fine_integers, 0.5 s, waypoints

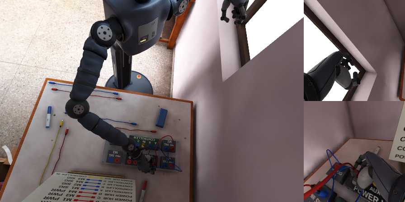R 672 -322 66, 42 60 -68, 82 -57 0, 3, tips 18 34 106, 19 59 108, 6 46 62, -10 44 55, -22 42 50. L 386 212 587, 50 0 -87, -87 0 -50, 12, tips 17 -28 106, 17 -66 108, 6 -43 74, -10 -40 66, -21 -39 60. Base. Camera 552 -450 1044, -19 34 -92, 62 77 16
67213,-32241,6610,-22917,-11908,-9978,282,1755,3434,10612,1866,5851,10816,601,4580,6223,-996,4381,5527,-2199,4225,5046,38644,21224,58711,-19287,19277,-5159,1204,1709,-2782,10604,1725,-6632,10808,609,-4341,7445,-1004,-4028,6624,-2145,-3916,5956,0,0,0

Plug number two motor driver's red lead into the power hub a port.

67177,-32241,5930,-22915,-11894,-10012,4,1932,4674,9966,2071,4642,10160,603,4531,6178,-996,4282,5526,-2136,4145,5098,38651,21249,58711,-19288,19273,-5161,1126,1656,-2824,10545,1698,-6632,10807,593,-4337,7397,-1022,-4029,6629,-2056,-3893,5993,11,-2,-4
